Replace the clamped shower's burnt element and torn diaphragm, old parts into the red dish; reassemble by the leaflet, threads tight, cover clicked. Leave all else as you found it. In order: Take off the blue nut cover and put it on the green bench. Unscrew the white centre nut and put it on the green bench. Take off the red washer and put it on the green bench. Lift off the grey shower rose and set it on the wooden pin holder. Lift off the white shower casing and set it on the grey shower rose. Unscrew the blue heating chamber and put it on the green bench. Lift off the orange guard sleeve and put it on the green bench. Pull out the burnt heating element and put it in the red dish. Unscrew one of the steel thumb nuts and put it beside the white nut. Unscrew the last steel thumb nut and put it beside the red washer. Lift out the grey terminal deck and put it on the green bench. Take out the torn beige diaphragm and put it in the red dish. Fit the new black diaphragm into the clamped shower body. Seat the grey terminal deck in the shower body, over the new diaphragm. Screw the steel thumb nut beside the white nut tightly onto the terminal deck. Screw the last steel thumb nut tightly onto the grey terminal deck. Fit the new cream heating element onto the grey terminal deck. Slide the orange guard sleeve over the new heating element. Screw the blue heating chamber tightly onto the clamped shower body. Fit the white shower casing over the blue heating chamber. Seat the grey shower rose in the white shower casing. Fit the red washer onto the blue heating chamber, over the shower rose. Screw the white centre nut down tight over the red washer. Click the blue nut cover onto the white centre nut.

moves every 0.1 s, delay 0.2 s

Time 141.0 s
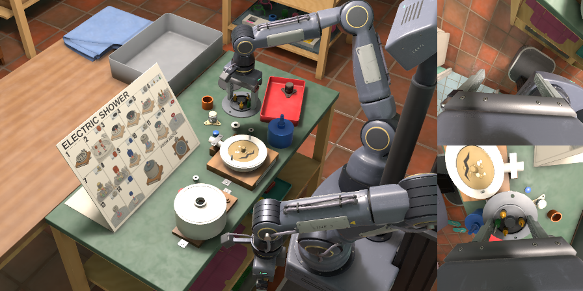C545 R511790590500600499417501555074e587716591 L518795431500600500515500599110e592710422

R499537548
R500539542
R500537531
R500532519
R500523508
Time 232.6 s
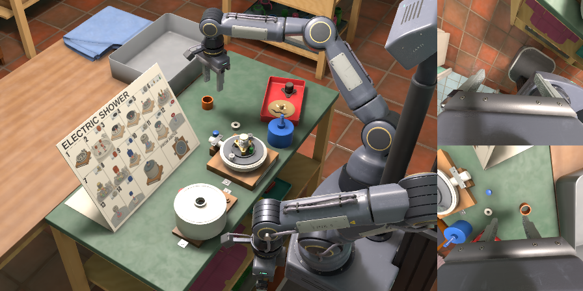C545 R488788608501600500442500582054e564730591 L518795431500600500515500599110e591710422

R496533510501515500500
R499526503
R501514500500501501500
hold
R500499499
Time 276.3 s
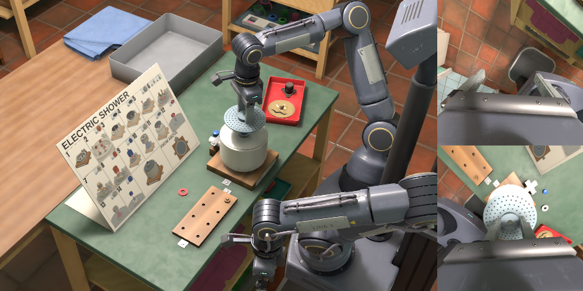C545 R512773550500600499463501593041e583711583 L518795431500600500515500599110e591710422

hold
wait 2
R500500500
R500501499
hold
R501501500
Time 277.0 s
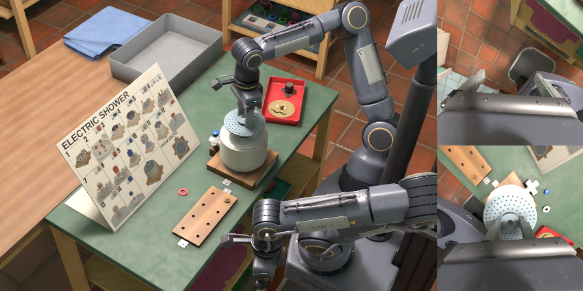C545 R512775550500600499463501593041e583712583 L518795431500600500515500599110e591710422

R501501500
R501502500
hold
R501502501
R501503500
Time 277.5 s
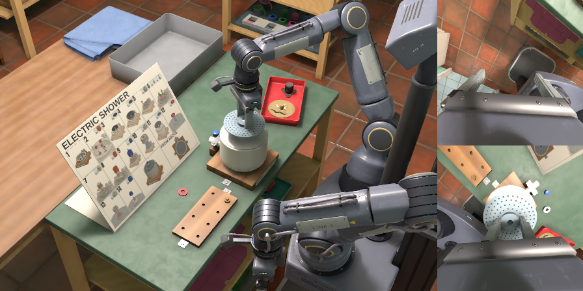C545 R512776550500600499463501593041e582712583 L518795431500600500515500599110e591710422

R501505500
R501505500
R501505500
R501504500
R501505500
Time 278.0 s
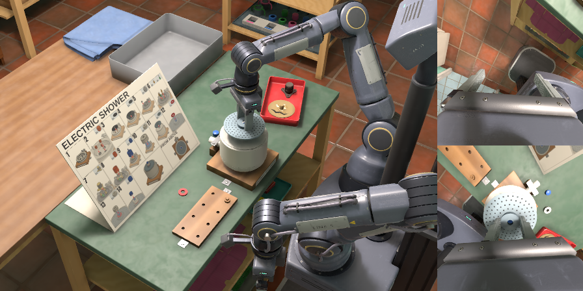C545 R512778550500600499463500593041e582712584 L518795431500600500515500599110e591710422

R501505500
R501505500
R501504500
R501504500
R501505500
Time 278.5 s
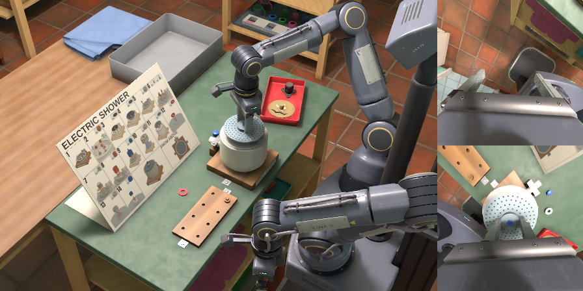C545 R512781550500600499463501593041e581713584 L518795431500600500515500599110e591710422

R501505500
R500505500
R500504500
R501505500
R501505500
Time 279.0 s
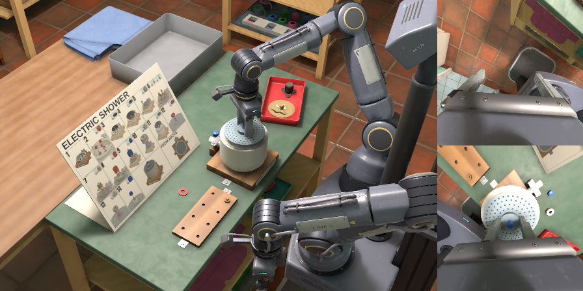C545 R512784550500600499463501593041e581713585 L518795431500600500515500599110e591710422

R501505500
R501503500
hold
R501500500
hold
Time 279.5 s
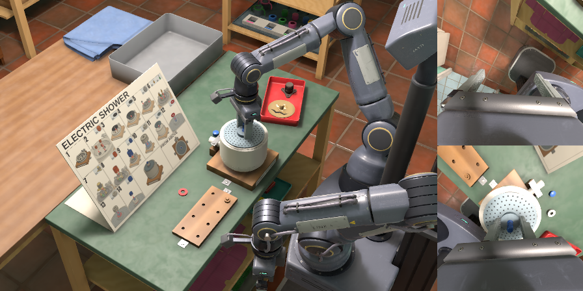C545 R512786550500600500463500593041e580714585 L518795431500600500515500599110e591710422

hold
R501500500500500500511
hold
hold
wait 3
R501493499
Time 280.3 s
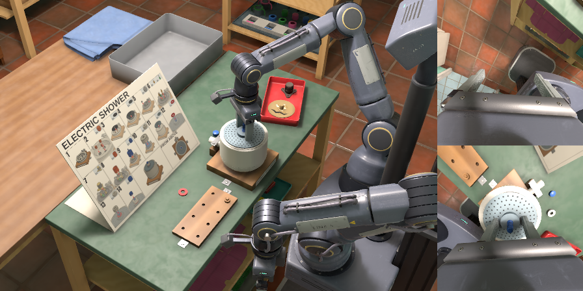C545 R512787550500600500463500593052e580713585 L518795431500600500515500599110e591710422

R500482499
R493475495500499500491
R482477488500498500500
R467486478500497500500e464512487
R455500470500496500500e450521481
R449514467500495500500e445526474
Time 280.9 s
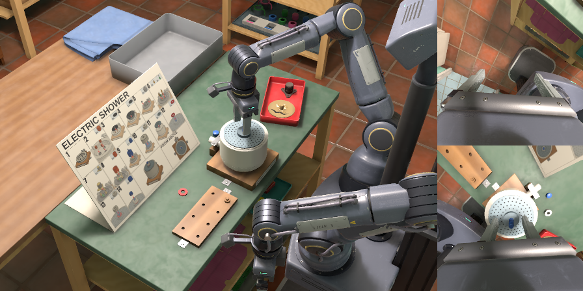C545 R508778548500600500462500592052e578713582 L519795431500600500515500599110e591710422

R447523466501495501500e446529468
R450529468501495501500
R453536469500495501500
R458543472500495501500
R465548478500496501500
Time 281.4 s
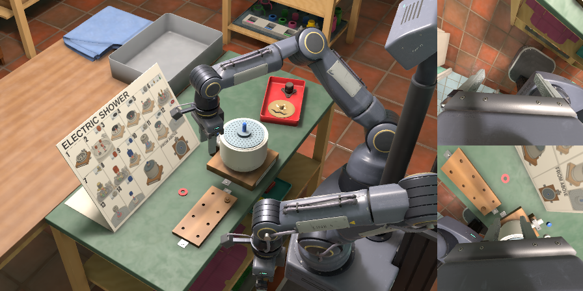C545 R480787530501600500453500589043e546730565 L518795431500600500515500599110e591710423

R476546485500496501500
R487539492
R496525497
R499511501
hold
